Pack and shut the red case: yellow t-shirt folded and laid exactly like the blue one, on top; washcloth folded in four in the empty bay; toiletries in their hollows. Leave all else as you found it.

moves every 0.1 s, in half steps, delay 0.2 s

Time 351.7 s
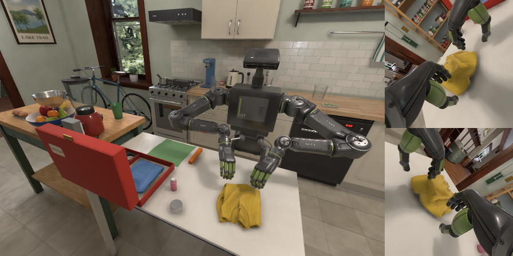C527 R548648422490597478512479403049t515515624i521579625m504579625r487579622l472582609e481604492 L584648409489597478582521554050t515485625i521421625m504421626r487421622l473418610e684601416

R503530493495500502500 L506526501495500502500
R503528493495500502500 L506526501495500502500
R503528493495500502500e507516499 L505526502493500501500
R504528495495500502500e507514499 L505526502495500502500
R503522499 L504520502
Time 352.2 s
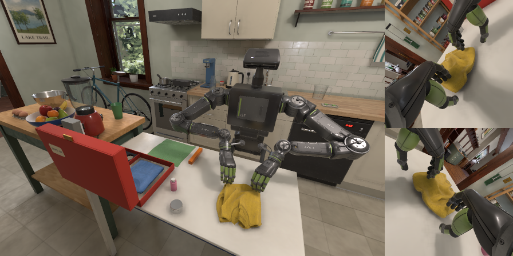C527 R549654421488596475512476404049t515515624i521579625m504579625r487579622l472582609e483608493 L585654408488596475581524553050t515485625i521421625m504421626r487421622l473418610e686604419

R500516500497500501500 L504514502497500501500
R499512502 L501512503
R499510502 L499512502500500500500
R499506502
hold
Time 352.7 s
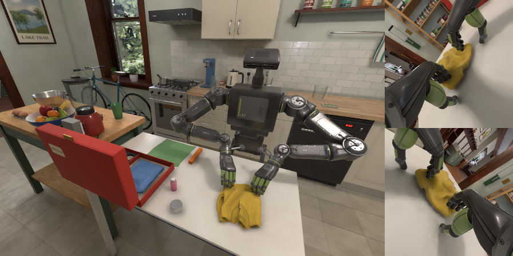C527 R549660420487595472513473404049t515515624i521579625m504579625r487579622l472582609e485611493 L586659408487595472581527552050t514485625i521421625m504421626r487421622l473418610e687607421

Lt502501500
Rt500498501 L500506500
Lt502502500
hold
Rt501498500 Lt503502500
hold
Rt501497500
Lt503502501
Rt501504500i500495500m500495500r500495500l500494500 Lt502496501i500505500m500505500r500505500l500503500
R498502499495500502500 L498502499497500503500t501496501
R499502497492500503500i500495500m500495500r500495500l500494500 L496502498492500503500t501496500i500505500m500506500r500505500l500503500
